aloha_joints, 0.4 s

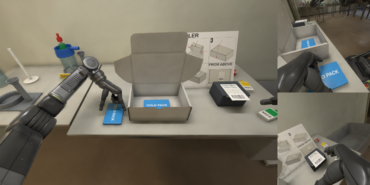R joints 55 73 -26 127 50 -69 110, 538 -303 200, 56 56 -61, 70 -71 0, 96, tips 15 -12 123, 21 106 124, 4 106 125, -13 107 122, -28 104 102. L joints 76 38 -49 58 108 -106 -45, 518 247 37, -51 -10 -86, -20 98 0, 69, tips 15 12 123, 15 -101 125, 6 -43 74, -10 -40 66, -22 -39 60. Torso joints 178. Base. Head 14 31. Camera 167 21 468, 73 21 -65, 24 -97 -4
[1.323, 0.655, -0.849, 1.013, 1.877, -1.851, -0.791, 0.72, 0.015, 0.012, 0.123, 0.015, -0.101, 0.125, 0.006, -0.043, 0.074, -0.010, -0.040, 0.066, -0.022, -0.039, 0.060, 0.959, 1.271, -0.453, 2.214, 0.874, -1.208, 1.923, 1.00, 0.015, -0.012, 0.123, 0.021, 0.106, 0.124, 0.004, 0.106, 0.125, -0.013, 0.107, 0.122, -0.028, 0.104, 0.102, 0.178, 0.000, 0.000, 0.000, 0.243, 0.542]

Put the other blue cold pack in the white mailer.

[1.295, 0.651, -0.873, 0.990, 1.870, -1.813, -0.832, 0.73, 0.015, 0.011, 0.124, 0.015, -0.105, 0.124, 0.006, -0.043, 0.074, -0.010, -0.040, 0.066, -0.021, -0.039, 0.059, 0.958, 1.272, -0.453, 2.215, 0.873, -1.208, 1.924, 1.00, 0.015, -0.012, 0.123, 0.021, 0.106, 0.124, 0.004, 0.106, 0.125, -0.013, 0.107, 0.122, -0.028, 0.104, 0.102, 0.179, 0.000, 0.000, 0.000, 0.245, 0.542]
